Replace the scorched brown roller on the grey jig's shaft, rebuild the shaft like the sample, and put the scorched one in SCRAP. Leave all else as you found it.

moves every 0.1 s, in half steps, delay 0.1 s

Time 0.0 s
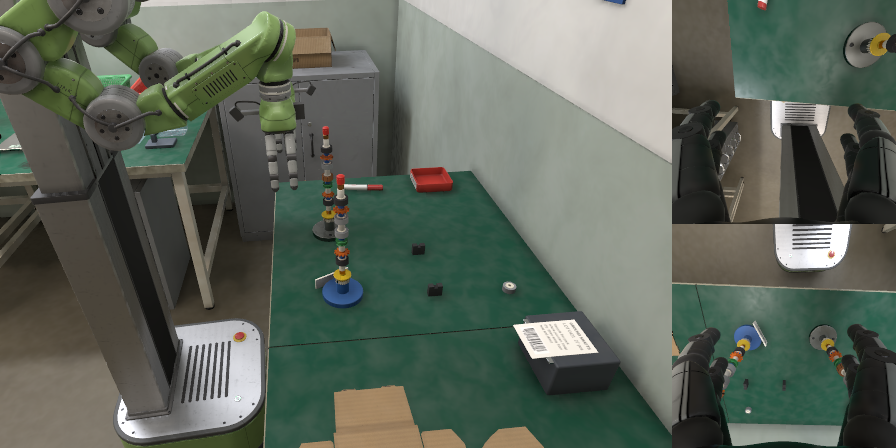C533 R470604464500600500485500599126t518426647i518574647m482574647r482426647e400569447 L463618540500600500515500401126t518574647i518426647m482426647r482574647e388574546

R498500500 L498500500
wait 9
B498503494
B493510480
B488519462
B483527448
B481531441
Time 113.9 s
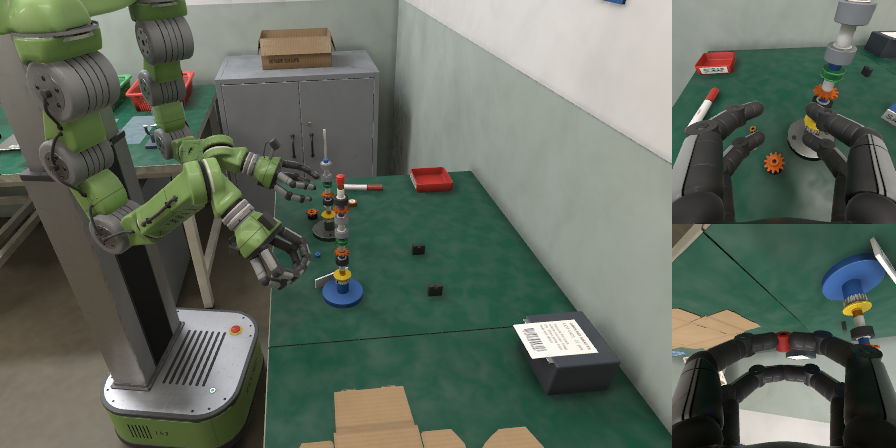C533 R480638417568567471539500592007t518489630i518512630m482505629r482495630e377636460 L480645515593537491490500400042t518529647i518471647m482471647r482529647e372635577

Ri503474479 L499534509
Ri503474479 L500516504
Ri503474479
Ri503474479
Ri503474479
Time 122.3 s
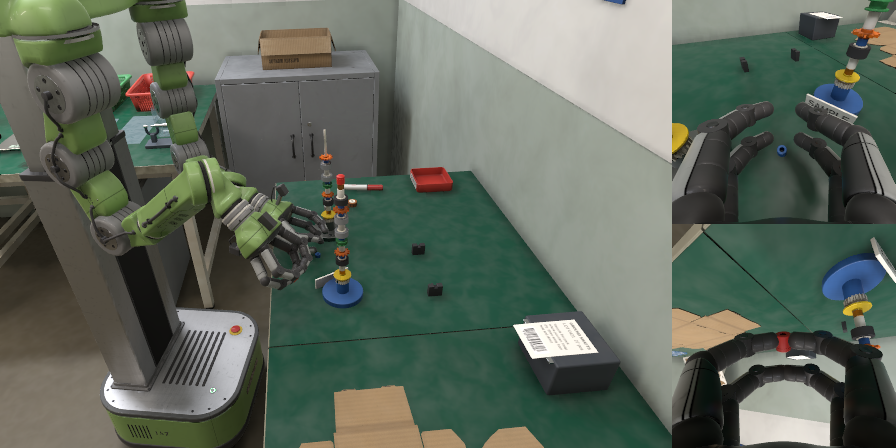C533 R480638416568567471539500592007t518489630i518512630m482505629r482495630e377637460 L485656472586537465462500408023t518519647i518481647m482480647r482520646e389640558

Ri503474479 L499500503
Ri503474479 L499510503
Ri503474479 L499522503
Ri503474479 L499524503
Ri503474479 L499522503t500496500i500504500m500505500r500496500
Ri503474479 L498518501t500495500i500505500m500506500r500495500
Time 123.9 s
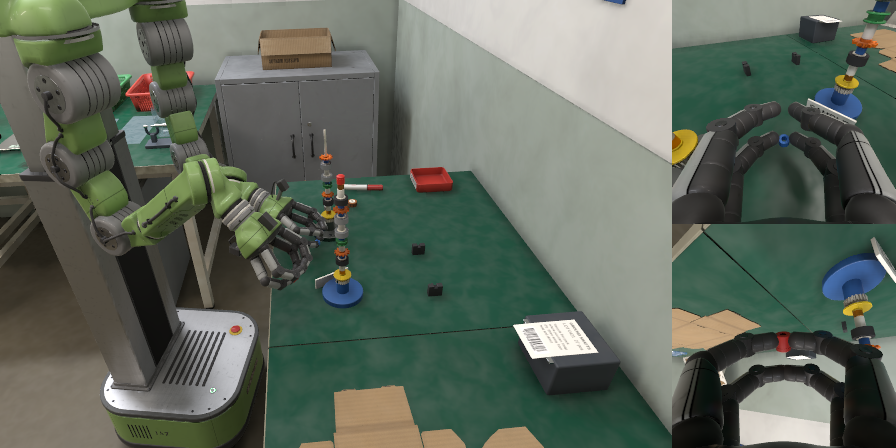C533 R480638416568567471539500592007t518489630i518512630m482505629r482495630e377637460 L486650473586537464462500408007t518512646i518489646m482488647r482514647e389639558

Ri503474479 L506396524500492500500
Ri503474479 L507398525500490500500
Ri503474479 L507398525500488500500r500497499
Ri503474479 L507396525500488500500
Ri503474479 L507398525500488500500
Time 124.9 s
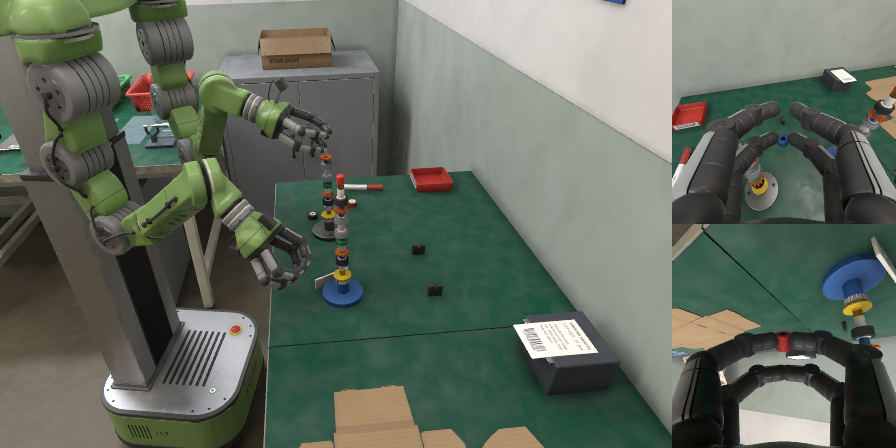C533 R480638416568567471539500592007t518489630i518512630m482505629r482495630e377637460 L490596487591537480479500402008t518512646i518488647m482487647r482512646e401630542

Ri503474479 L508440544500494500500
Ri503474479 L507472543500496500500
Ri503474479 L505494533
Ri503474479 L501500517m500504498
Ri503474479
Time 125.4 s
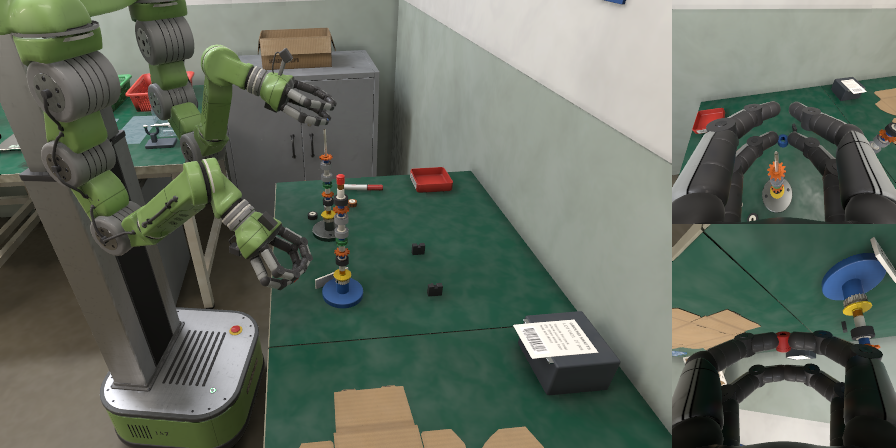C533 R480638416568567471539500592007t518489630i518512630m482505629r482495630e377637460 L493586497591538484483500401008t518512646i518488647m482487647r482512646e405625540

Ri503474479 L498500501r500497500
Ri503474479 Lm500504499
Ri503474479
Ri503474479 Lr500496499
Ri503474479 L497500503
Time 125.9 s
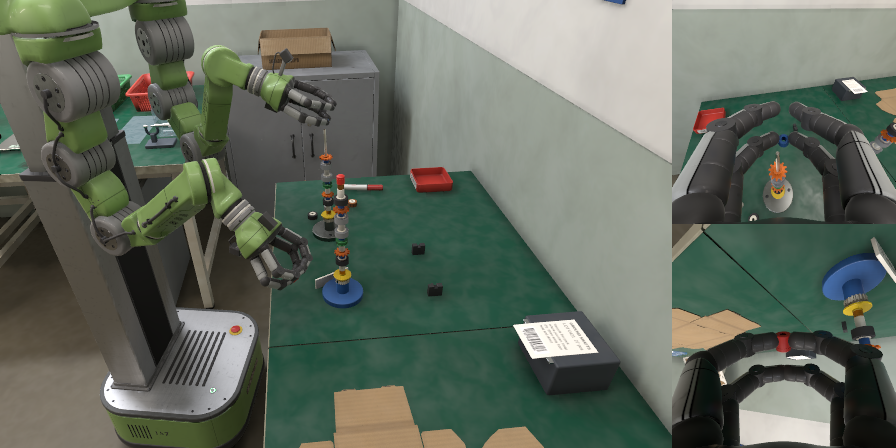C533 R480638416568567471539500592007t518489630i518512630m482505629r482495630e377637460 L493586497591538484483500401008t518512646i518488647m482488646r482513647e405625540

Ri503474479 L493508509r500496498
Ri503474479 L493516514
Ri503474479 L494518511m500504499r500496498
Ri503474479 L496518506
Ri503474479 L497516503
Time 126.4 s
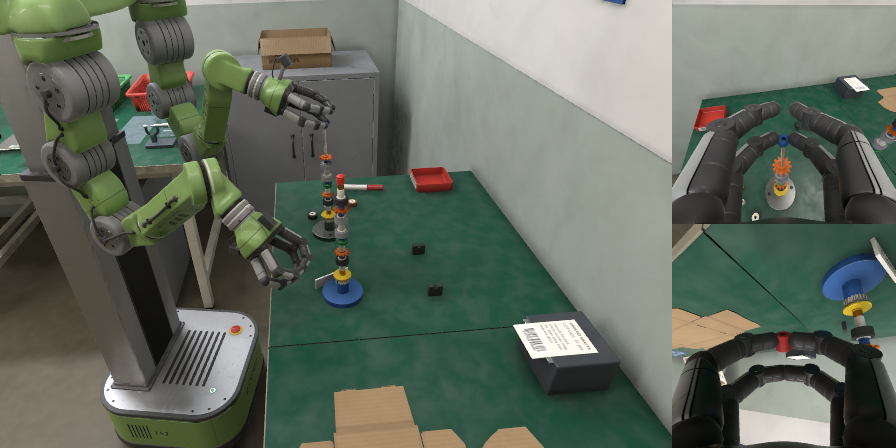C533 R480638416568567471539500592007t518489630i518512630m482505629r482495630e377637460 L492589499591538484483500401008t518512646i518488647m482487647r482512647e403627543

Ri503474479 L498522501
Ri503474479 L498540501
Ri503474479 L498554501
Ri503474479 L499560503
Ri503474479 L499554503
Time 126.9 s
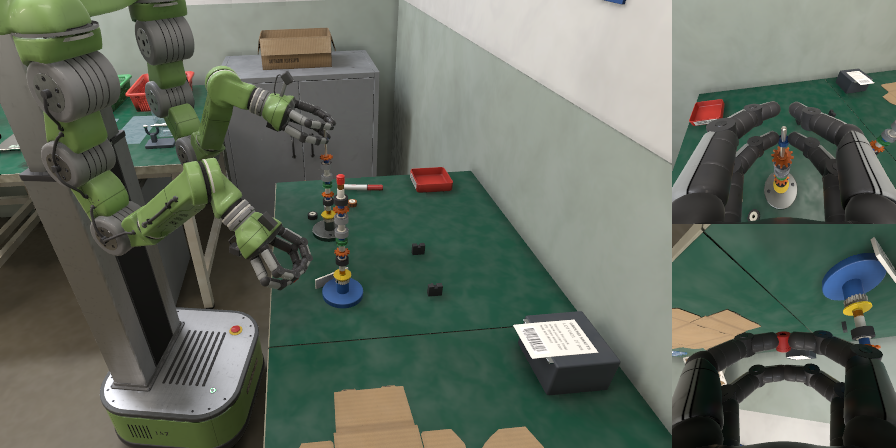C533 R480638416568567471539500592007t518489630i518512630m482505629r482495630e377637460 L492598499591538484483500401008t518512646i518488647m482488647r482512647e399630547

Ri503474478 L499534503m500505499r500496499
Ri503474478 L498518501t500504500i500496500m500500499r500500499
Ri503474479 Lt500505500i500495500m500499499r500502499
Ri503474479 L498502501m500498499
Ri503474479 Lm500497499r500502499
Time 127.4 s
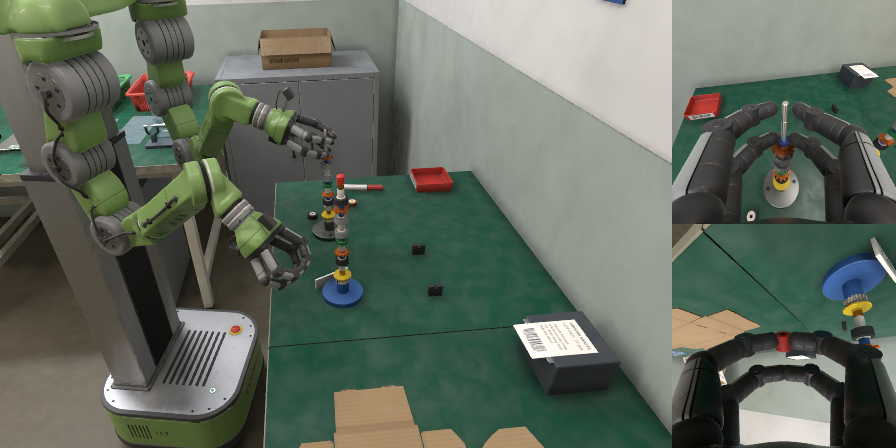C533 R480638416568567471539500592007t518489630i518512630m482505629r482495630e377637460 L492607499591538484483500401016t518516646i518485647m482487646r482514646e395633552

Ri503474478 Lm500497500r500502500
Ri503474478 Lr500503501
Ri503474479 Lr500502501
Ri503474479 L492498501t500502500i500497500m500496501r500504501
Ri503474479 L477496503
Ri503474478 L461494506t500504500i500496500m500496500r500504500
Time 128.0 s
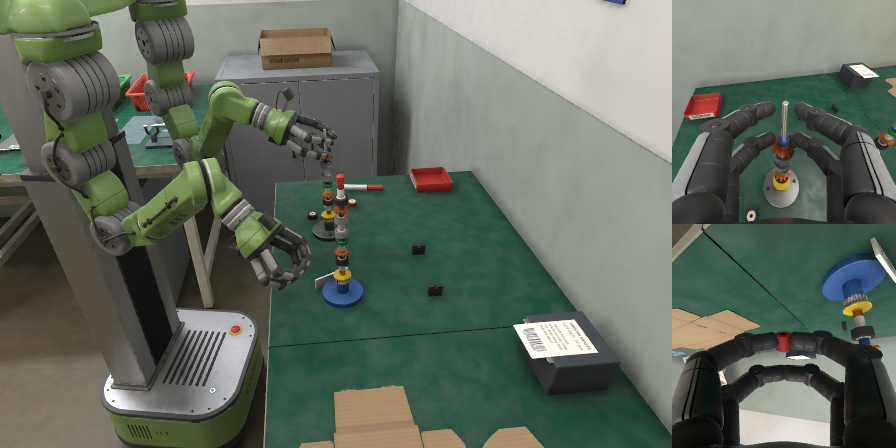C533 R480638416568567471539500592007t518489630i518512630m482505629r482495630e377637460 L492607499591538484483500401019t518517646i518483647m482483646r482517646e394633552

Ri503474478 L448494511t500508500i500492500m500492500r500508500
Ri503474479 L445504515500498500500t500508500
Ri503474479 L459532520t500505500m500494500
Ri503474479 L474562526500496500500i500497500
Ri503474478 L489584531500494500500r500501500
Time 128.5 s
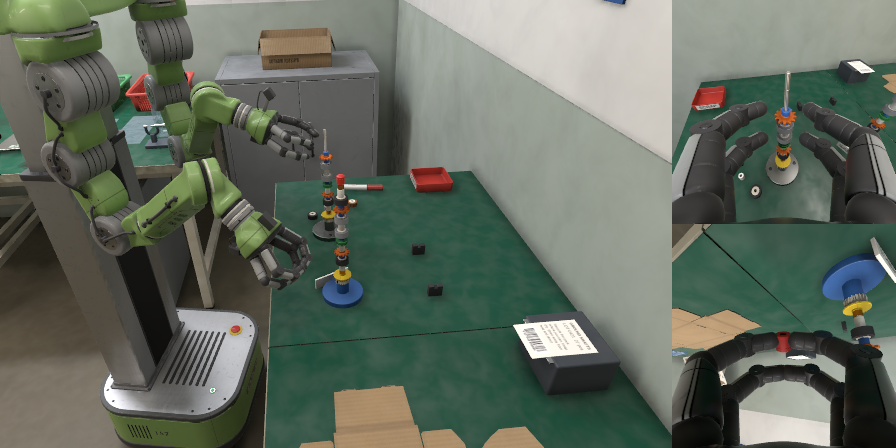C533 R480638416568567471539500592007t518489630i518512630m482505629r482495630e377637460 L480609502591538485484500401037t518527647i518474647m482474647r482526647e387634560

Ri503474478 L498594531
Ri503474479 L502598534500496500500
Ri503474479 L502600534500494500500
Ri503474479 L503598532
Ri503474478 L502592530502496499500
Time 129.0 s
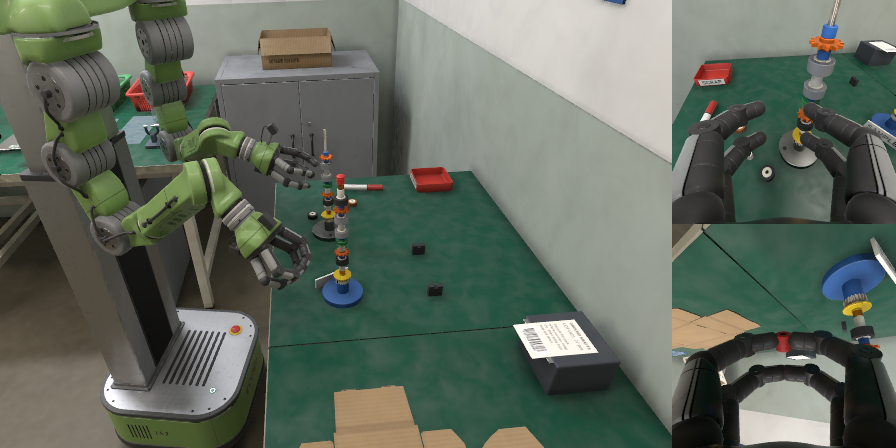C533 R480638417568567471539500592007t518489630i518512630m482505629r482495630e377637460 L480634511592538489489500401038t518527647i518473647m482473646r482527647e376635574

Ri503474478 L500580526
Ri503474479 L501562517500498500500
Ri503474479 L500546511
Ri503474479 L499530507
Ri503474478 L499514503
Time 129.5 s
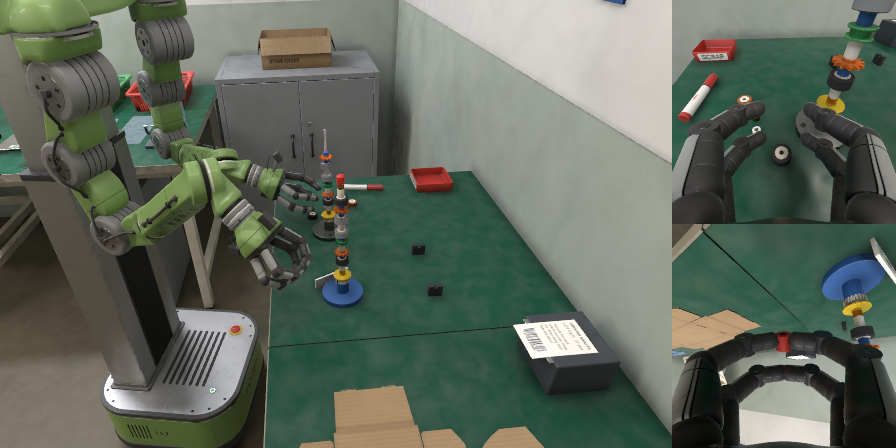C533 R480638417568567471539500592007t518489630i518512630m482505629r482495630e377637460 L481653517592538492491500400038t518527647i518473647m482473646r482527647e370635578

Ri503474478
Ri503474479
Ri503474479
Ri503474478 L498502501
Ri503474478 L498512501
Ri503474479 L498522501
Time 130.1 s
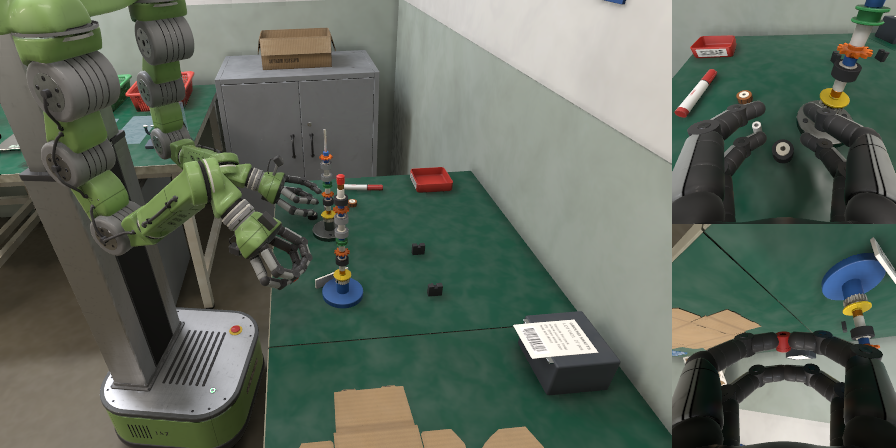C533 R480638417568567471539500592007t518489630i518512630m482505629r482495630e377637460 L481656517592538492491500400038t518527647i518473647m482473646r482527647e370635578

Ri503474479 L498526501
Ri503474478 L498524501t500496500i500504500m500504500r500496500
Ri503474478 L498518501t500495500i500505500m500505500r500495500
Ri503474478 L498510501t500495500i500505500r500495500
Ri503474479 Lt500495500i500505500m500505500r500495500
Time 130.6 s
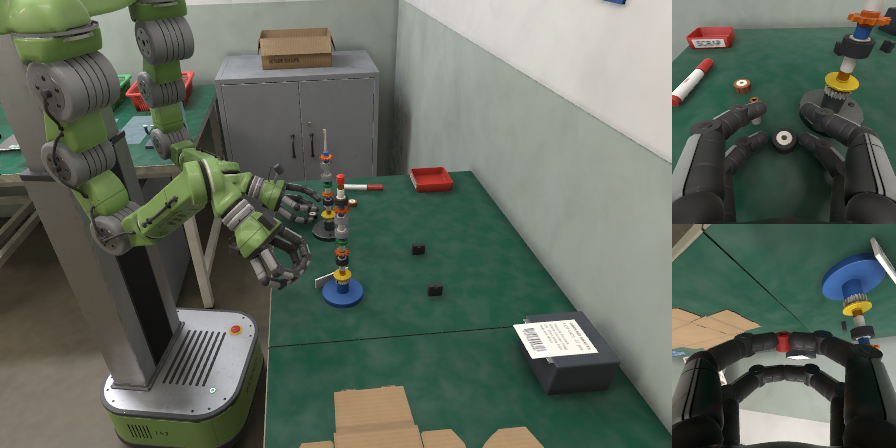C533 R480638417568567471539500592007t518489630i518512630m482505629r482495630e377637460 L481662517592538492491500400032t518524647i518475647m482476646r482524647e370635578

Ri503474479 L498502501t500498499i500504499m500503499r500497499
Ri503474478 Lt500499500i500501500m500501500r500499500
Ri503474478 L500494500t500499500i500502500m500502500r500498500
Ri503474478 L500478500t500495499i500507498m500507498r500493498
Ri503474479 L499456498m500507498
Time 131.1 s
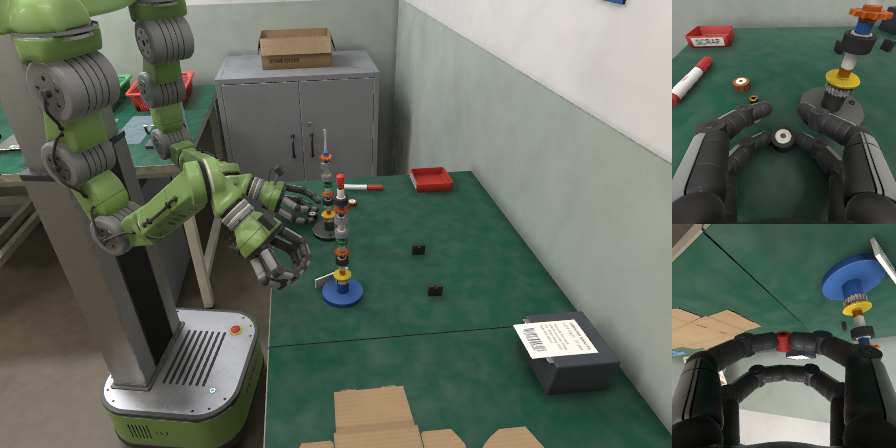C533 R480638417568567471539500592007t518489630i518512630m482505629r482495630e377637460 L481662517592538492491500400024t518520646i518480647m482479646r482520647e370635578

Ri503474479 L503428497t500501500i500499500m500501500r500499500e505506496
Ri503474478e498498501 L507406495t500503501m500501500e504510494
Ri503474478e496496502 L509396492500502500500m500502500e517502480
Ri503474478 L513394490i500498501
Ri503474479 L515396489500502500500m500503500
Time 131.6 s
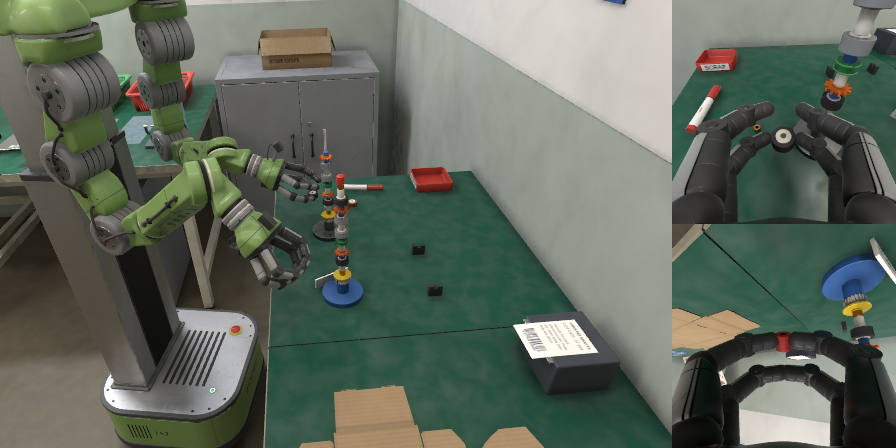C533 R480638417568567471539500592007t518489630i518512630m482505629r482495630e377637460 L482642516592538491490500401021t518519646i518482646m482479647r482520647e372636576

Ri503474479 L515398489500504500500
Ri503474478 L515398489m500503500r500498499
Ri503474478 L514396487500504500500m500503500r500497499
Ri503474478 L514396487
Ri503474479 L514396487499504498500m500504499
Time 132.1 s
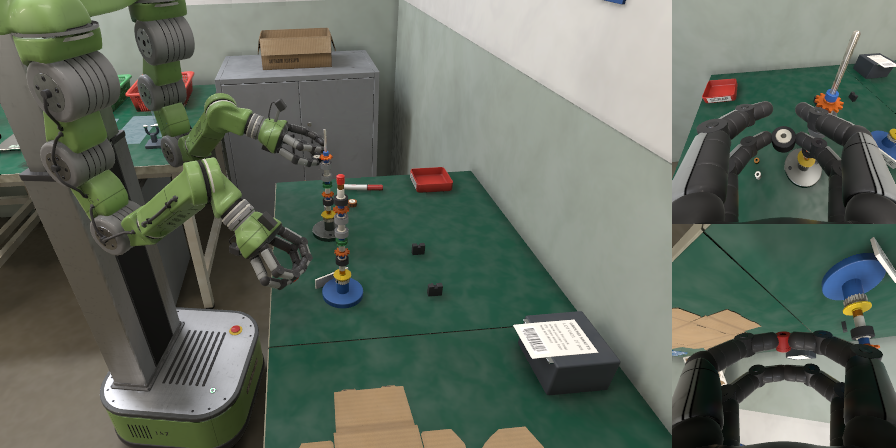C533 R480638417568567471539500592007t518489630i518512630m482505629r482495630e377637460 L486618513592538488488500401022t518519646i518481647m482480647r482520647e383635564

Ri503474479 L516398487
Ri503474478 L517402484500502500500r500496499
Ri503474478 L520418476500502500500
Ri503474478 L522442471500502500500m500504498
Ri503474479 L520472472
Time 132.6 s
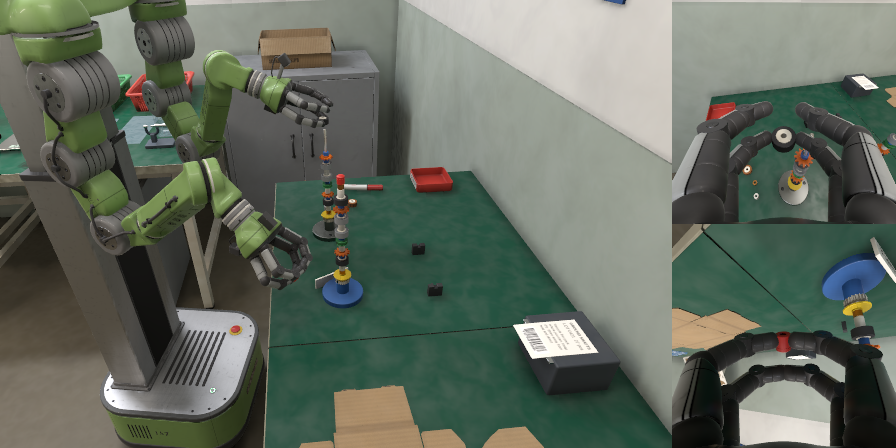C533 R480638416568567471539500592007t518489630i518512630m482505629r482495630e377637460 L491589508592538485484500401022t518519646i518481647m482480647r482520647e400628547

Ri503474479 L514494477m500504498r500495499
Ri503474478
Ri503474478 L499498498
Ri503474478
Ri503474479 Lm500505499r500495499
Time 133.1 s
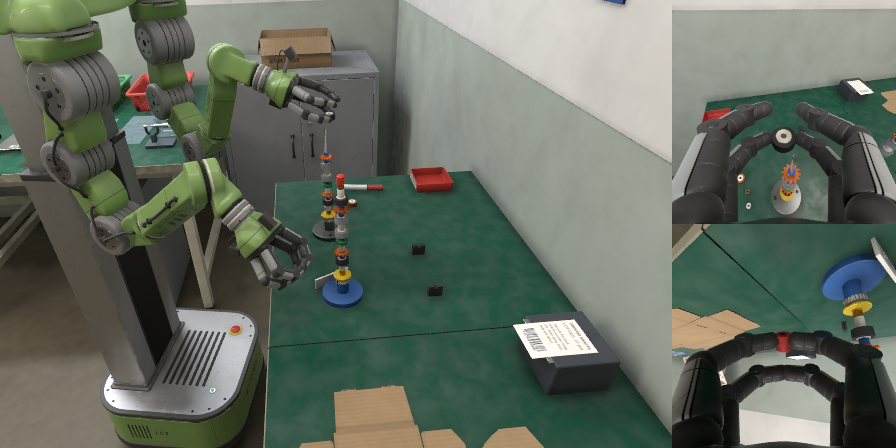C533 R480638416568567471539500592007t518489630i518512630m482505629r482495630e377637460 L495586503591538485484500401022t518519646i518481647m482480646r482520647e405625542

Ri503474479 L498500501
Ri503474478 L496502500
Ri503474478 L491504493r500494498
Ri503474478 L486508488
Ri503474479 L485512485
Ri503474479 L486514488
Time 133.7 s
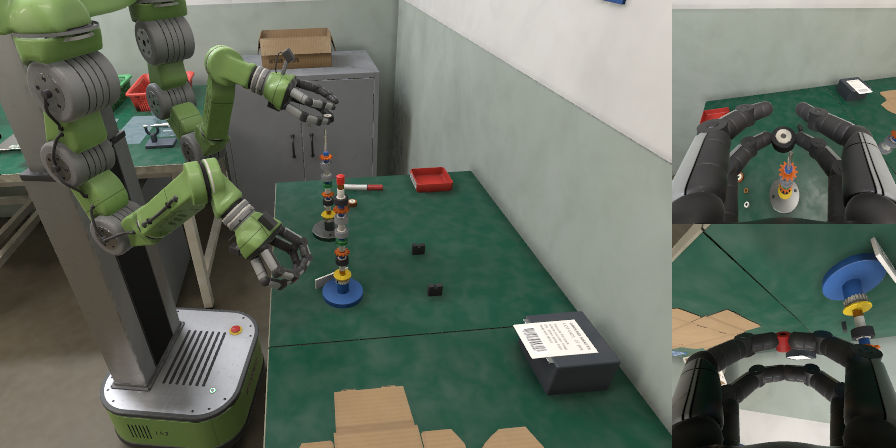C533 R480638416568567471539500592007t518489630i518512630m482505629r482495630e377637460 L493587501591538485484500401022t518519646i518481647m482480647r482520647e404626542

Ri503474478 L493516494m500506498
Ri503474478 L497516499
Ri503474478 L498514501
Ri503474479 L496520502r500494498
Ri503474479 L496538502m500506498
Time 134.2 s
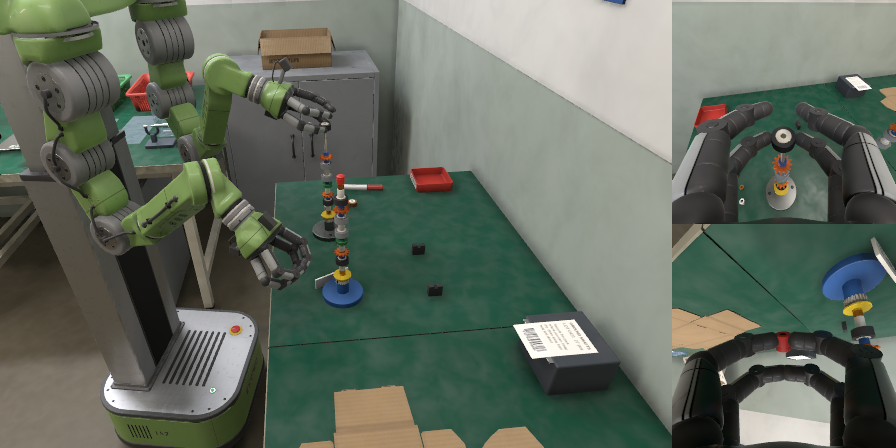C533 R480638416568567471539500592007t518489630i518512630m482505629r482495630e377637460 L492591499592537485484500401022t518519646i518481647m482480647r482520647e402628544

Ri503474478 L499550503
Ri503474478 L501548502m500507498
Ri503474478 L499540503
Ri503474479 L498526501
Ri503474479 L498512501t500505500i500496500m500502499r500498498
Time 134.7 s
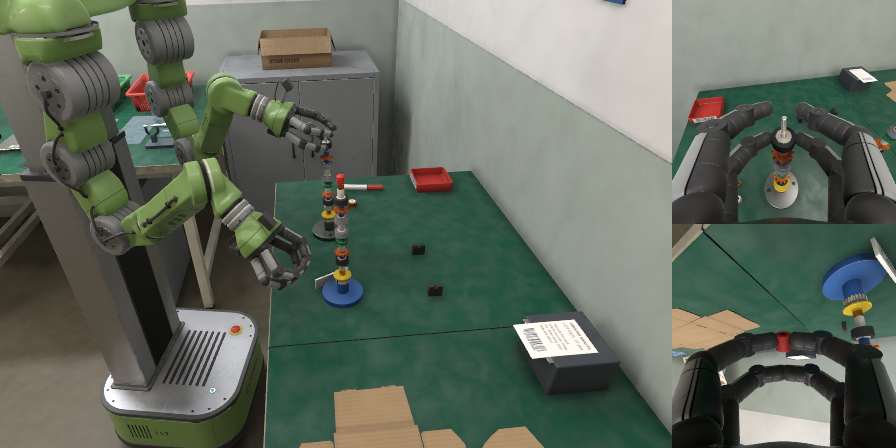C533 R480638416568567471539500592007t518489630i518512630m482505629r482495630e377637460 L492603499592538485484500401022t518519646i518481647m482480647r482520647e397632550

Ri503474478 L498504501t500506500i500495500m500500499r500500498
Ri503474478 L496502502m500499499r500501499
Ri503474478 Lm500499499r500501499
Ri503474479 Lm500499499r500502500
Ri503474479 Lm500498500r500502500
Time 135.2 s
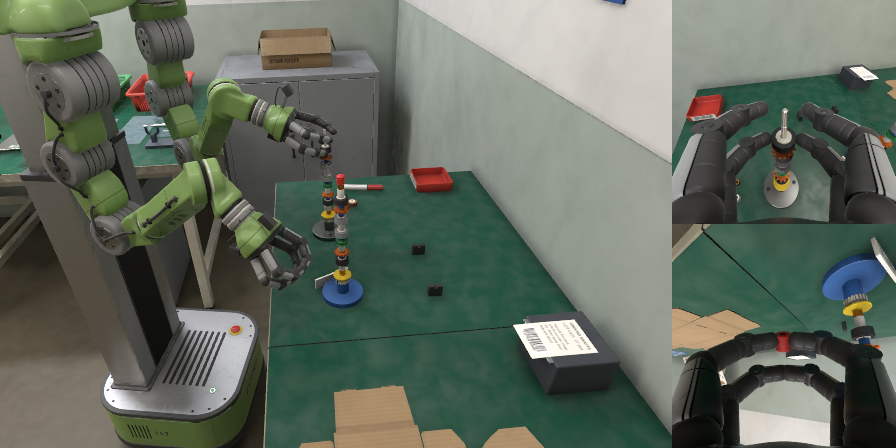C533 R480638416568567471539500592007t518489630i518512630m482505629r482495630e377637460 L492605499592537485484500401033t518525646i518476647m482479646r482521645e396633551

Ri503474478 Lm500497501r500503501
Ri503474478 L494498502t500502500i500497500m500495501r500505501
Ri503474478 L480496504r500504501
Ri503474479 L464494507
Ri503474479 L449494509
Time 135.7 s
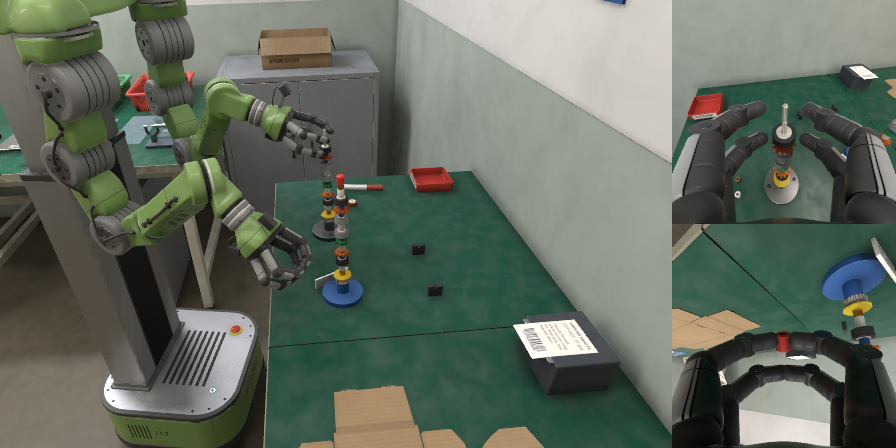C533 R480638416568567471539500592007t518489630i518512630m482505629r482495630e377637460 L490605500591538485484500401036t518526646i518474647m482475646r482526646e395633551

Ri503474478 L446502512500498500500
Ri503474478 L461522521500496500500
Ri503474478 L482546529500494500500t500497500i500504500m500503500r500496500
Ri503474479 L501568539500492500500t500496500i500505500m500504500r500495500
Ri503474479 L512580543500490500500t500496500i500505500m500504500
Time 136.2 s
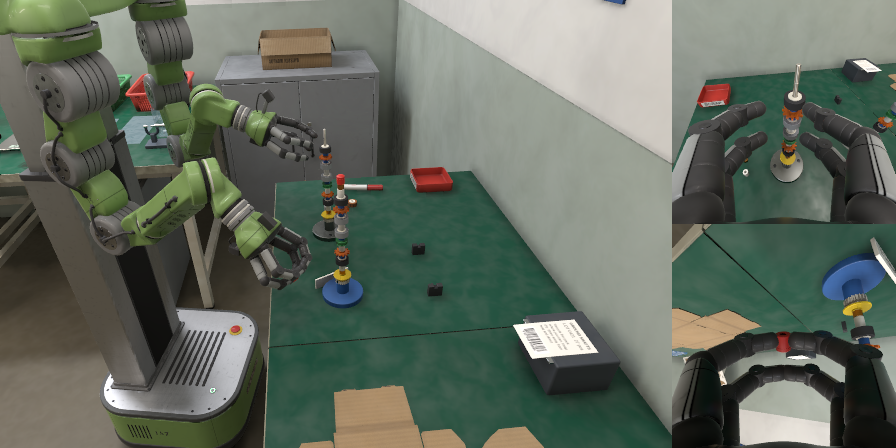C533 R480638416568567471539500592007t518489630i518512630m482505629r482495630e377637460 L480611505592537488487500401035t518525646i518475647m482475646r482525646e387634560

Ri503474478 L516586543500490500500t500496500i500505500m500504500r500496500
Ri503474478 L518586542500490500500t500498500i500503499
Ri503474478 L518586542500488500500t500500501i500501500m500500501r500500501
Ri503474479 L518586542500488500500t500499500i500502500m500501500r500498500
Ri503474479 L518586542500490500500t500495499i500507498m500507498r500493498
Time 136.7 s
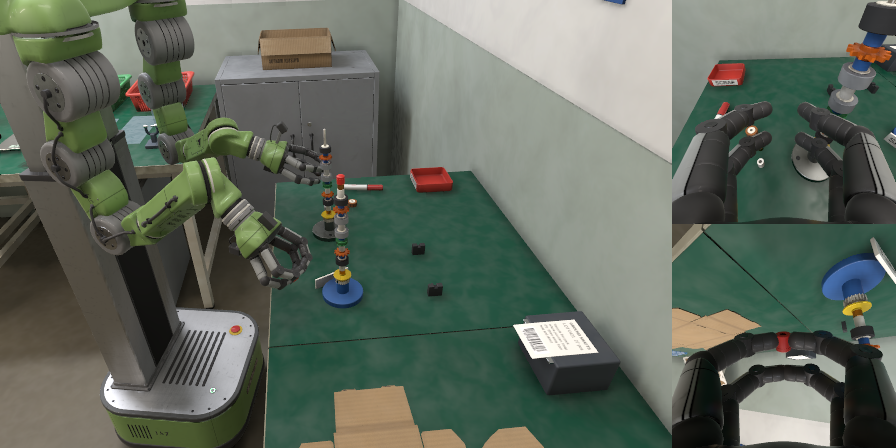C533 R480638417568567471539500592007t518489630i518512630m482505629r482495630e377637460 L485632516593538496496500400025t518521647i518480646m482479647r482521647e377636570

Ri503474478 L517582539500494500500t500499500i500501500m500502500r500498500
Ri503474478 L513568531502496499500r500501500
Ri503474478 L508552523t500501500i500497501
Ri503474479 L504538514500498500500
Ri503474479 L501528508
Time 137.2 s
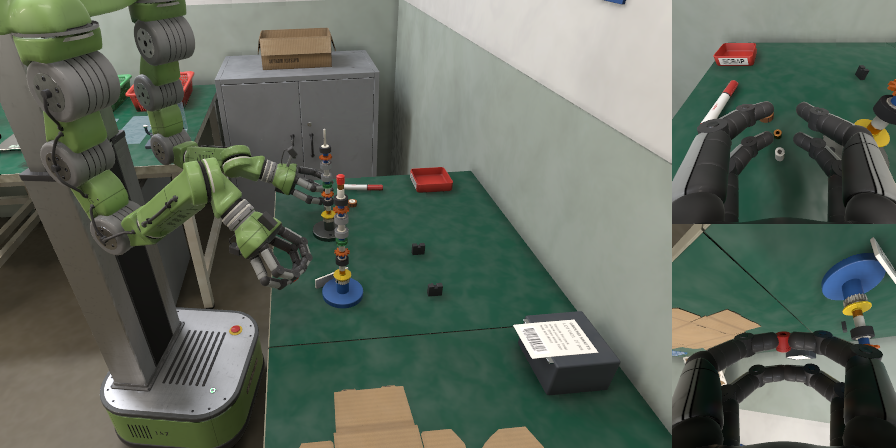C533 R480638417568567471539500592007t518489630i518512630m482505629r482495630e377637460 L490652525593538501501500400022t518520647i518482646m482481647r482519646e372636572

Ri503474478 L500514504
Ri503474478
Ri503474478
Ri503474479
Ri503474479 L500502500
Ri503474478 L499512498
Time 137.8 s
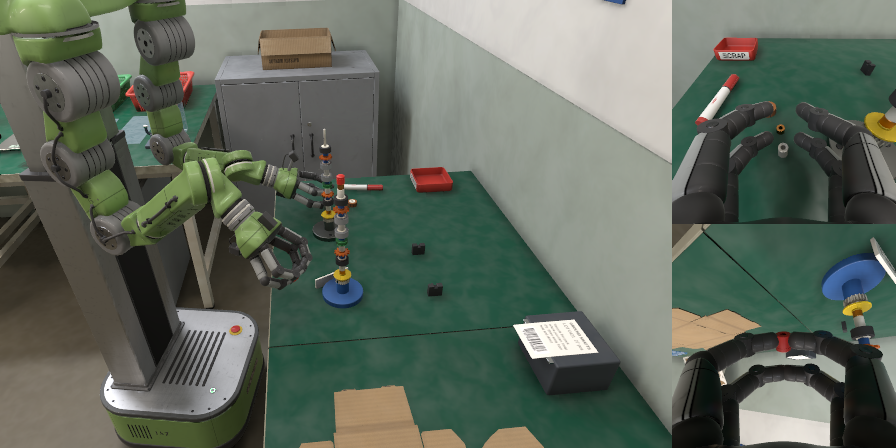C533 R480638417568567471539500592007t518489630i518512630m482505629r482495630e377637460 L490656526593538502502500400022t518519646i518481646m482481647r482519646e371637572

Ri503474478 L497522499
Ri503474478 L496526502
Ri503474479 L498524501t500497500i500503500m500504500r500497500
Ri503474479 L500516500t500496500i500504500m500505500r500496500
Ri503474478 L498512501i500505500m500505500r500496500
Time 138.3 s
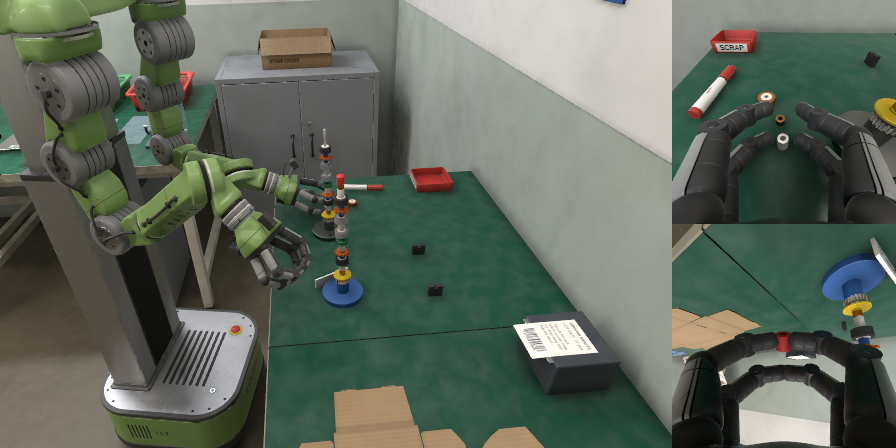C533 R480638417568567471539500592007t518489630i518512630m482505629r482495630e377637460 L490662526593538502502500400020t518518646i518482646m482482647r482518646e371637572

Ri503474478 Lt500496500i500505500m500504500r500496500
Ri503474478 Lt500500501i500501500m500502499r500499500
Ri503474479 Lt500496499i500506498m500507497r500494498
Ri503474479 L500494500t500496499i500506498m500508498r500493498
Ri503474478 L500478500t500496498m500507498
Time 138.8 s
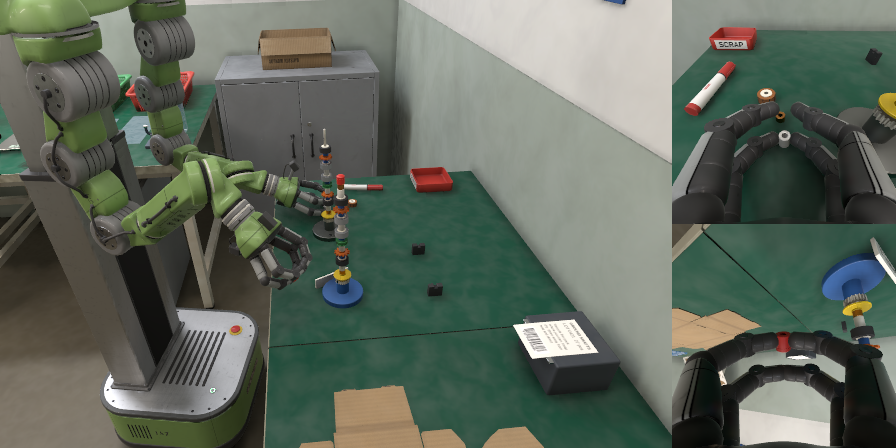C533 R480638417568567471539500592007t518489630i518512630m482505629r482495630e377637460 L490663526593538502502500400008t518513646i518489646m482488646r482514646e371637572

Ri503474478 L499454498t500498499i500503499
Ri503474478 L499426494
Ri503474479 L501404487499502498500
Ri503474479 L501398482499504498500
Ri503474478 L502398480500506500500
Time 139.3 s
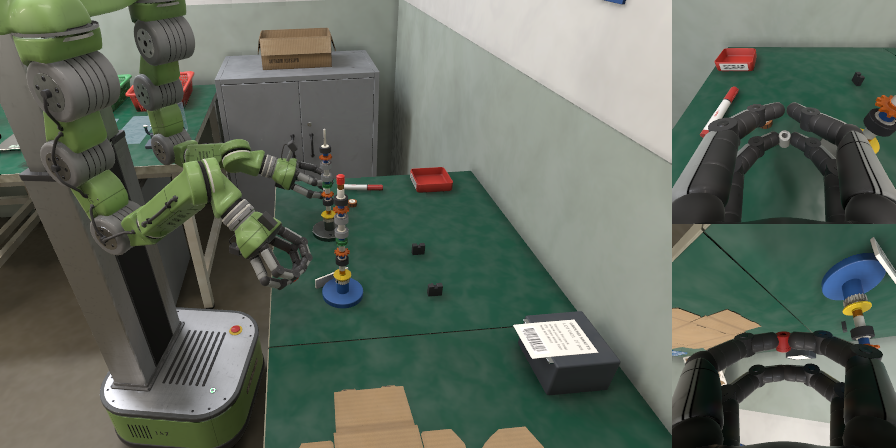C533 R480638417568567471539500592007t518489630i518512630m482505629r482495630e377637460 L490645524593537501501500400001t518510645i518493644m482489646r482513646e372636571

Ri503474478 L503396477500508500500
Ri503474479 L504396474500508500500
Ri503474479 L504398474500508500500
Ri503474478 L502398475500510500500
Ri503474478 L502398475500510500500
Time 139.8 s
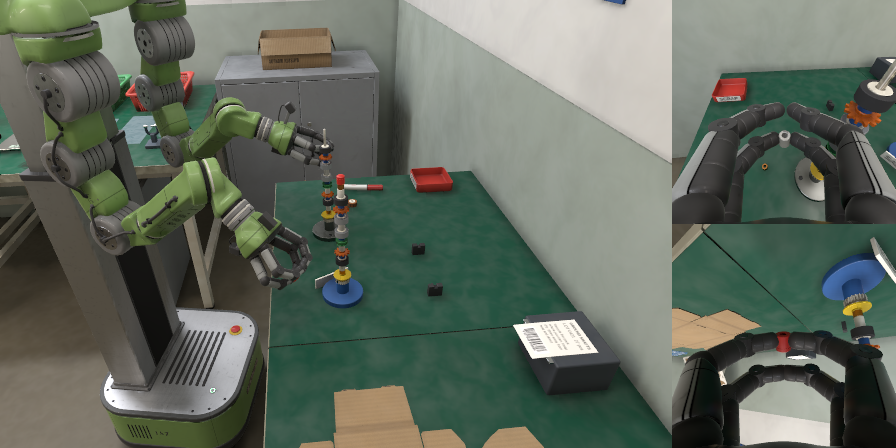C533 R480638416568567471539500592007t518489630i518512630m482505629r482495630e377637460 L491618517593537494494500400001t518510645i518493644m482489646r482513646e382635564

Ri503474478 L502396475500510500500
Ri503474479 L503398472500508500500
Ri503474479 L504404468500508500500
Ri503474478 L503418462500506500500
Ri503474478 L502440458499506498500
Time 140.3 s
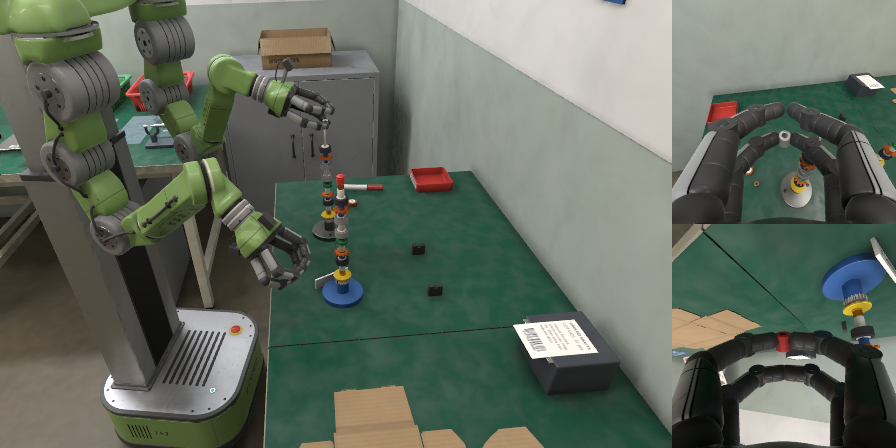C533 R480638416568567471539500592007t518489630i518512630m482505629r482495630e377637460 L492591509592538487485500401001t518510645i518493644m482489646r482513646e397629550

Ri503474479 L501470461
Ri503474479 L500492470
Ri503474478 L498500486
Ri503474478
Ri503474479
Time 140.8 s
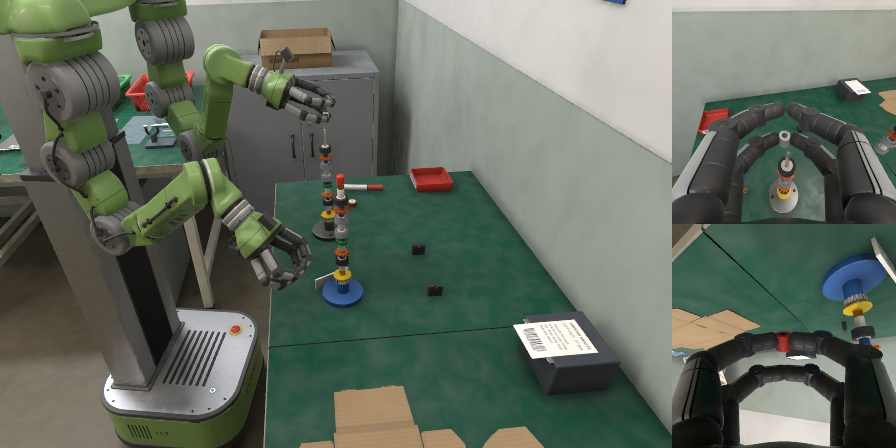C533 R480638416568567471539500592007t518489630i518512630m482505629r482495630e377637460 L493586501592537485484500401001t518510645i518493644m482489646r482513646e403624543

Ri503474479 L499500503
Ri503474478
Ri503474478
Ri503474479
Ri503474479 L495504498
Ri503474478 L491512495
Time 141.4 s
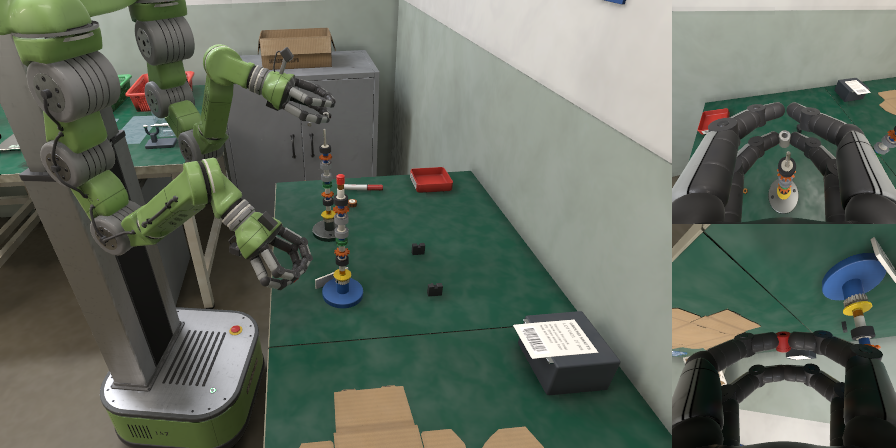C533 R480638416568567471539500592007t518489630i518512630m482505629r482495630e377637460 L493586501592537485483500401001t518510645i518493644m482489646r482513646e403624543

Ri503474478 L491516495
Ri503474478 L494516496
Ri503474479 L495514498
Ri503474479 L496514502
Ri503474478 L498520501
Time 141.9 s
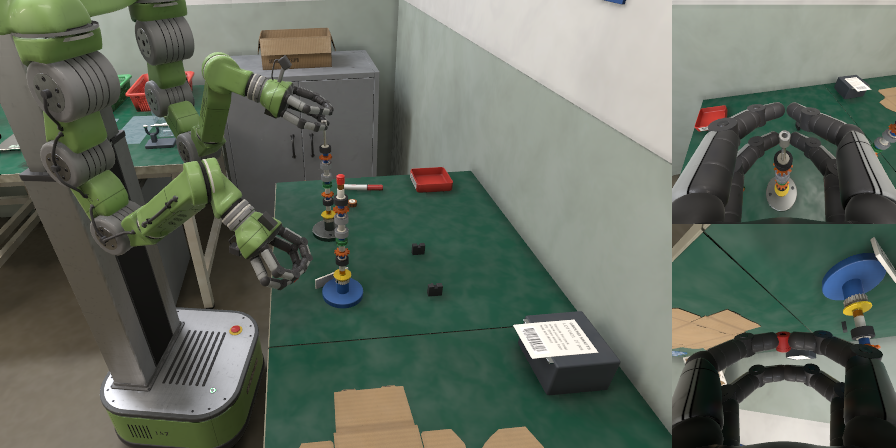C533 R480638416568567471539500592007t518489630i518512630m482505629r482495630e377637460 L492590499592537485483500401001t518510645i518493644m482489646r482513646e401626545

Ri503474478 L500528500
Ri503474479 L498534501e489518511
Ri503474479e502500499 L499538503
Ri503474478 L499530503
Ri503474478 L498518501
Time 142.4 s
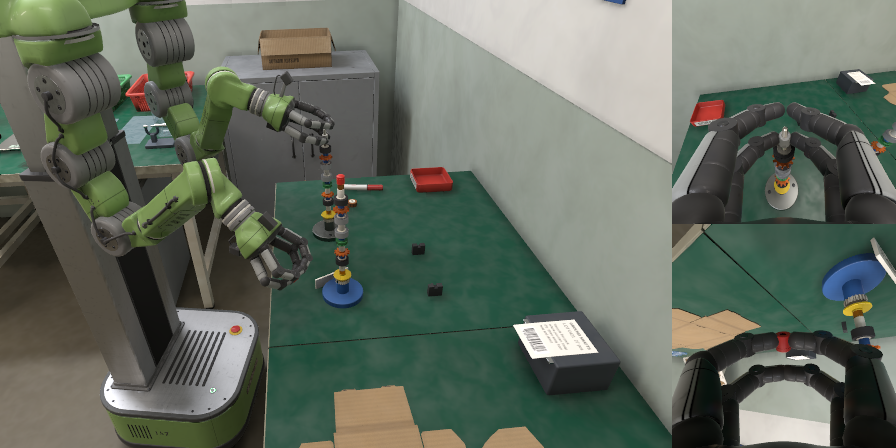C533 R480638416568567471539500592007t518489630i518512630m482505629r482495630e378638460 L492599499592537485484500401001t518510645i518493644m482489646r482513646e398630548

Ri503474479 L498510501t500501500i500499500m500504498r500496498
Ri503474479 L498502501t500504501i500495501m500499499r500499499
Ri503474478 Lt500506501i500491502m500495500r500503500
Ri503474478 Lt500506502i500492502m500495501r500504501
Ri503474479 Lm500495501
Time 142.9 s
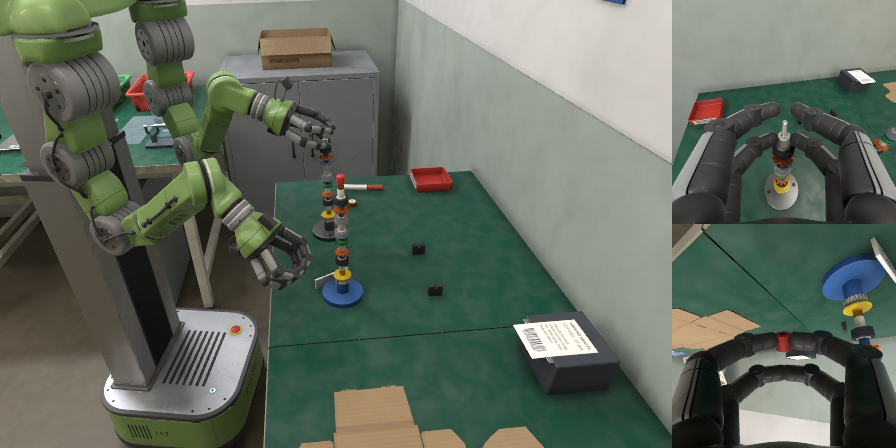C533 R480638416568567471539500592007t518489630i518512630m482505629r482495630e377637460 L492601499592537485483500401012t518515646i518487646m482486646r482515646e396631550

Ri503474479 Lm500498501
Ri503474478 Lm500499500
Ri503474478
Ri503474479
Ri503474479
Ri503474478 L496500502i500499500m500499500
Ri503474478 L485498504t500502500i500497500m500498500r500502500
Ri503474479 L468496507m500498500
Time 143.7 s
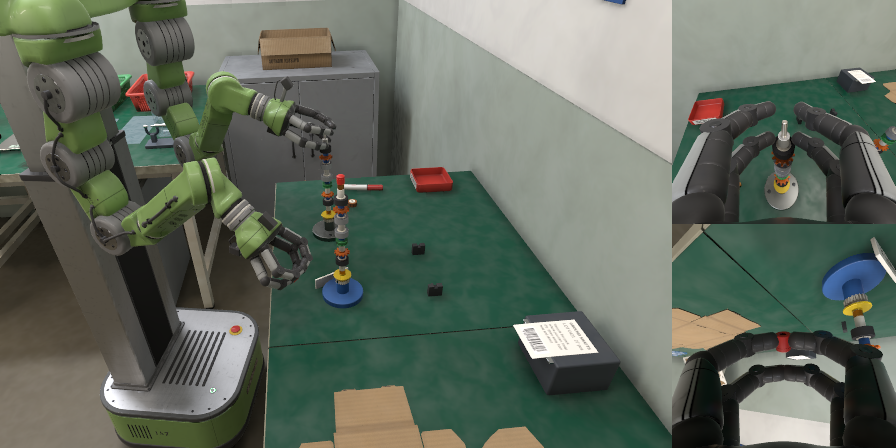C533 R480638416568567471539500592007t518489630i518512630m482505629r482495630e377637460 L492601499592537485483500401018t518517647i518484646m482483647r482517647e396631550

Ri503474479 L452494510
Ri503474478 L442496512500498500500
Ri503474478 L451518523501494502500
Ri503474479 L468548538501492502500
Ri503474479 L484572548500492500500
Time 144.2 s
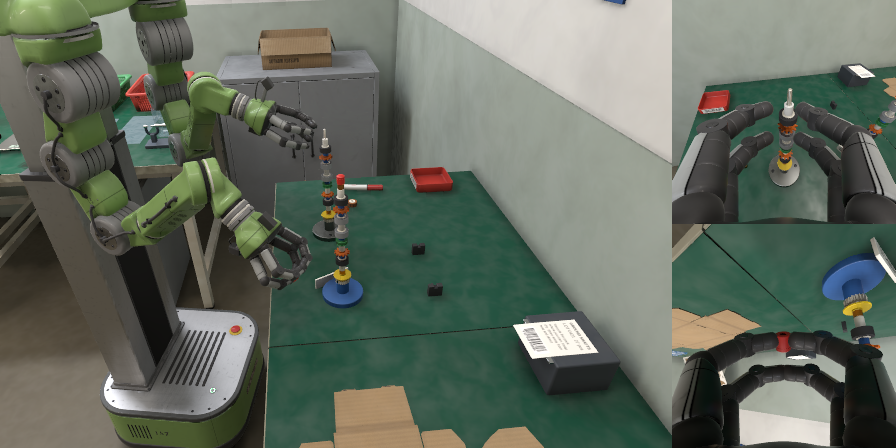C533 R480638416568567471539500592007t518489630i518512630m482505629r482495630e377637460 L480603504592537487486500401022t518519647i518481646m482481647r482519647e390631556

Ri503474478 L497582554500490500500
Ri503474478 L510588554500488500500
Ri503474479 L520590548500488500500
Ri503474479 L532590543500488500500
Ri503474478 L538590538500488500500
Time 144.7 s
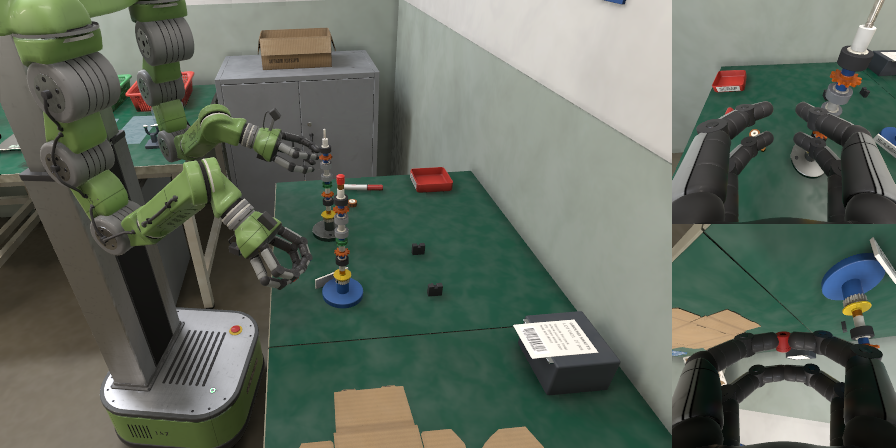C533 R480638417568567471539500592007t518489630i518512630m482505629r482495630e377637460 L483626517593538496495500400022t518519647i518481646m482481647r482519647e377634571

Ri503474478 L545588535500488500500
Ri503474479 L553584532500488500500
Ri503474479 L550576526500492500500
Ri503474478 L541564519502496499500
Ri503474478 L527550512
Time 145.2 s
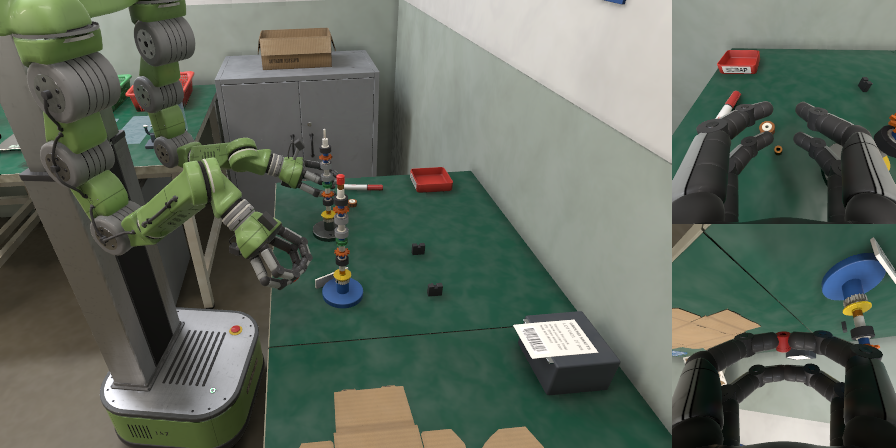C533 R480638416568567471539500592007t518489630i518512630m482505629r482495630e377637460 L496649526593538504505500400022t518519647i518481646m482481647r482519647e375637568

Ri503474479 L514534507500498500500
Ri503474479 L506520504
Ri503474478
Ri503474478
Ri503474479
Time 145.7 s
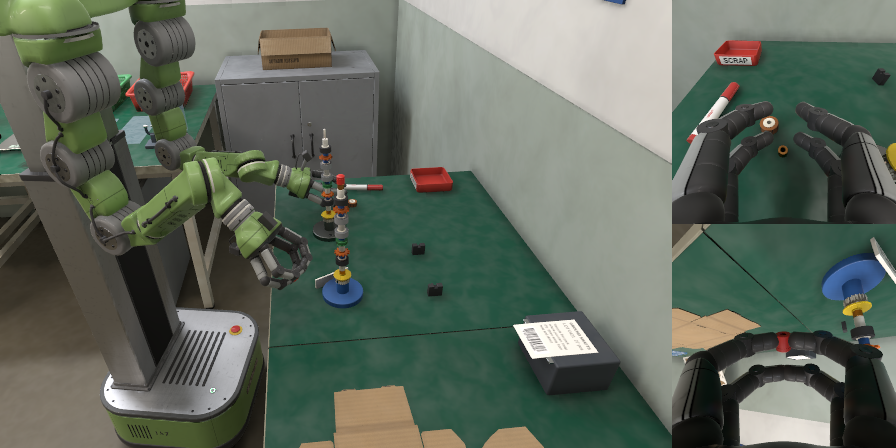C533 R480638417568567471539500592007t518489630i518512630m482505629r482495630e377637460 L499656527592538505506500400022t518519647i518481646m482481647r482519647e377638566

Ri503474479
Ri503474478 L498506501
Ri503474478 L498518501
Ri503474479 L498524501
Ri503474479 L498526501t500498500i500501500m500501500r500498500
Ri503474478 L498520501t500494500i500505500m500505500r500494500
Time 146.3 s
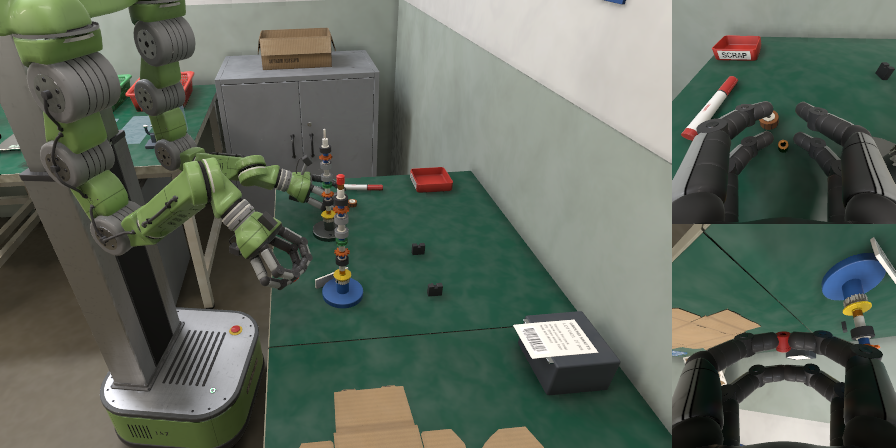C533 R480638417568567471539500592007t518489630i518512630m482505629r482495630e377637460 L499659527592538505506500400022t518519647i518481646m482481647r482519647e376638566

Ri503474478 L498514501
Ri503474479 L498508501t500495500i500505500m500505500r500495500
Ri503474479 Lt500497499i500502499m500503499r500497499
Ri503474478 Lt500494498i500507498m500507498r500492497
Ri503474478 Lt500500499i500502500m500502500r500499500
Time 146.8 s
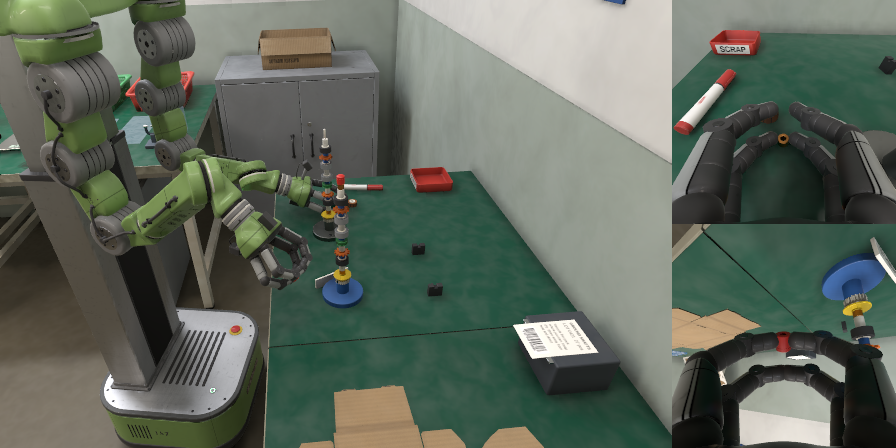C533 R480638416568567471539500592007t518489630i518512630m482505629r482495630e377637460 L499663527592538505506500400009t518512646i518487646m482486646r482513647e376639566

Ri503474479 L498486501t500501501r500499500
Ri503474479 L498466501
Ri503474478 L499438498m500502500
Ri503474478 L498412494500502500500
Ri503474479 L496398491500504500500m500503500
